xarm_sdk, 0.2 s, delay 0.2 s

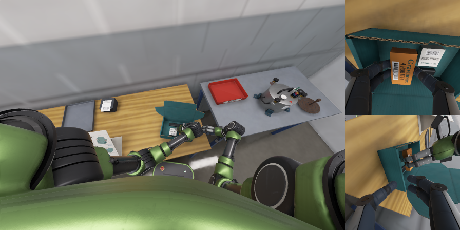R 419 -184 123, 17 85 -50, 10 49 87, 21, tips 0 -20 146, 12 18 147, -12 18 147. L 417 -33 80, 27 -1 -96, 3 100 0, 40, tips 0 28 145, 12 -29 146, -12 -28 146. Base. Camera 96 7 952, 46 6 -89, 12 -99 0
right.set_servo_cartesian([419.4, -184.3, 122.5, 119.9, -0.1, 168.4])
right.set_gripper_position(140)
right.move_thumb(0.0, -19.6, 145.6)
right.move_index(11.5, 18.3, 146.5)
right.move_middle(-11.5, 18.2, 146.7)
left.set_servo_cartesian([416.6, -32.8, 79.9, -179.8, 15.5, 178.6])
left.set_gripper_position(269)
left.move_thumb(0.0, 28.3, 145.2)
left.move_index(11.5, -29.1, 146.2)
left.move_middle(-11.5, -28.3, 146.4)
base.move(0.0, 0.0, 0.0)

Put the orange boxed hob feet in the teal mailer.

right.set_servo_cartesian([419.4, -184.4, 122.5, 119.9, -0.1, 168.4])
right.move_index(11.5, 17.6, 146.5)
right.move_middle(-11.5, 18.5, 146.8)
left.set_servo_cartesian([410.8, -40.3, 22.4, -180.2, 14.9, 178.5])
left.set_gripper_position(170)
left.move_thumb(0.0, 26.3, 145.2)
left.move_index(11.5, -27.1, 146.2)
left.move_middle(-11.5, -25.4, 146.4)
base.move(0.0, 0.1, 0.0)
